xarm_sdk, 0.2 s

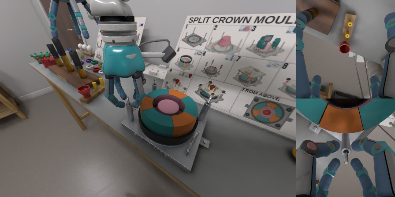R 343 103 93, -2 0 -100, -85 53 1, 28, tips 0 -21 123, 21 0 123, 0 21 123, -21 0 123. L 504 313 219, 0 -1 -100, 74 -67 0, 126, tips 0 73 123, 73 0 123, 0 -72 124, -73 0 123. Base. Head 11 38. Camera 161 17 250, 77 16 -62, 20 -98 0
right.set_servo_cartesian([342.6, 103.3, 93.3, 179.2, -0.5, -122.1])
right.set_gripper_position(189)
right.move_thumb(0.0, -20.7, 122.8)
right.move_index(20.9, 0.0, 122.8)
right.move_middle(0.0, 20.6, 122.9)
right.move_ring(-21.1, 0.0, 122.7)
left.set_servo_cartesian([504.0, 313.5, 218.6, 179.9, 0.5, 48.0])
left.set_gripper_position(850)
left.move_thumb(0.0, 73.0, 123.4)
left.move_index(72.7, 0.0, 123.0)
left.move_middle(0.0, -72.0, 123.5)
left.move_ring(-72.9, 0.0, 123.1)
base.move(0.0, 0.0, 0.0)
head.move(11.4, 38.2)

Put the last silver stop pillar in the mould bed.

right.set_servo_cartesian([343.0, 85.9, 130.0, 179.1, -0.6, -121.6])
right.set_gripper_position(187)
right.move_thumb(0.0, -20.3, 122.0)
right.move_index(21.0, 0.0, 122.8)
right.move_middle(0.0, 20.4, 122.8)
right.move_ring(-21.2, 0.0, 122.7)
left.set_servo_cartesian([504.1, 313.1, 218.6, 179.9, 0.4, 48.0])
left.move_thumb(0.0, 72.9, 123.5)
left.move_index(72.1, 0.0, 123.3)
left.move_middle(0.0, -72.9, 123.2)
left.move_ring(-72.8, 0.0, 123.3)
base.move(0.2, 0.0, 0.0)
